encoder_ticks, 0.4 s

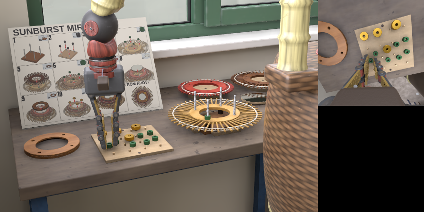R joints -53 33 41 81 -1 24 60, 368 448 35, 0 -1 -100, -11 -99 1, 14. Torso joints 320. Camera -647 569 474, 92 -23 -33, -25 -97 -3
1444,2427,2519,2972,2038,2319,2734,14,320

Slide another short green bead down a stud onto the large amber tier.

1452,2345,2503,3024,2040,2366,2724,9,320
